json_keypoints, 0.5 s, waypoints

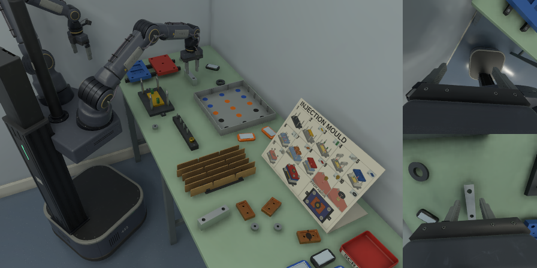R 657 -225 79, 0 0 -100, -89 45 0, 46. L 331 260 160, 0 0 -100, 0 -100 0, 110. Base. Camera -581 -1229 1058, 59 45 -67, 60 -80 0
{"right": {"points": [657.0, -224.9, 198.8, 686.3, -239.6, 78.8, 627.5, -210.1, 78.8]}, "left": {"points": [330.8, 259.9, 280.1, 330.6, 194.8, 160.2, 330.6, 324.8, 160.0]}, "base": [0.0, 0.0, 0.000]}

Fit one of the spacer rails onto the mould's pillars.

{"right": {"points": [655.9, -225.0, 157.3, 685.0, -239.2, 37.2, 626.1, -209.9, 37.5]}, "left": {"points": [330.7, 259.7, 280.1, 330.6, 194.6, 160.1, 330.6, 324.6, 160.0]}, "base": [0.0, 0.1, 0.000]}
